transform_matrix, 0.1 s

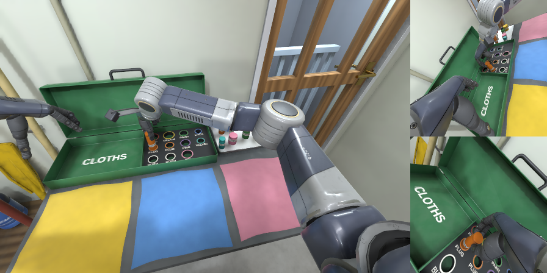R 609 85 89, 1 0 -100, 94 34 1, 19, tips 15 30 124, 24 66 125, 6 62 125, -10 43 56, -22 41 51. L 502 297 202, -1 0 -100, -71 71 0, 96, tips 15 12 123, 21 -106 124, 4 -106 125, -13 -107 122, -28 -104 102. Base. Head -12 42. Camera 116 -16 499, 72 -15 -67, -21 -98 0
right matrix: -0.341 0.940 0.005 0.609 0.940 0.341 0.001 0.085 -0.001 0.005 -1.000 0.089; gripper: 0.019; thumb: 0.015 0.030 0.124; index: 0.024 0.066 0.125; middle: 0.006 0.062 0.125; ring: -0.010 0.043 0.056; little: -0.022 0.041 0.051
left matrix: -0.709 -0.706 -0.006 0.502 -0.706 0.709 -0.004 0.297 0.007 0.001 -1.000 0.202; gripper: 0.096; thumb: 0.015 0.012 0.123; index: 0.021 -0.106 0.124; middle: 0.004 -0.106 0.125; ring: -0.013 -0.107 0.122; little: -0.028 -0.104 0.102
base: 0.000 0.000 0.000
head: -0.208 0.735

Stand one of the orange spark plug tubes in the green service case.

right matrix: -0.341 0.940 0.005 0.609 0.940 0.341 0.001 0.085 -0.001 0.005 -1.000 0.085; gripper: 0.004; thumb: 0.016 0.046 0.120; index: 0.022 0.056 0.122; middle: 0.005 0.056 0.122; ring: -0.011 0.043 0.056; little: -0.021 0.041 0.051
left matrix: -0.709 -0.706 -0.006 0.502 -0.706 0.709 -0.003 0.297 0.006 0.002 -1.000 0.202
head: -0.209 0.737
